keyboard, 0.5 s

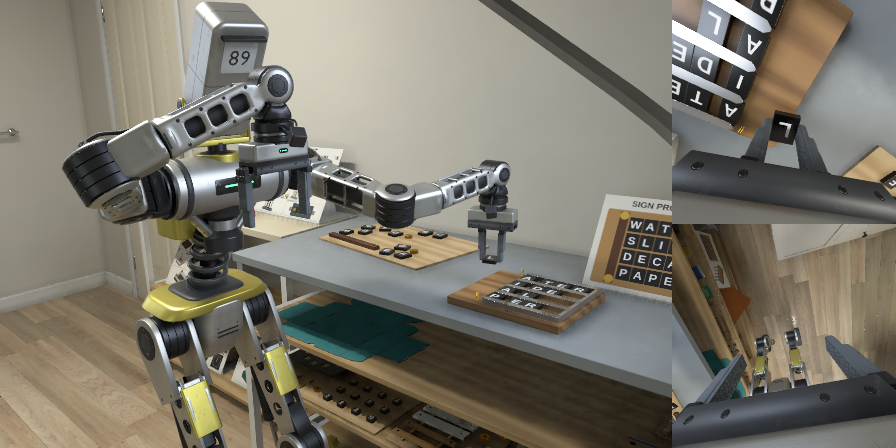R -105 212 944, 0 100 0, -70 0 -71, 110. L 372 438 1376, 0 100 1, -86 0 52, 33. Base. Camera 519, -1 24 97, 100 4 0

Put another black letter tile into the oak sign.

L> d10 f22 s33 e11 x10
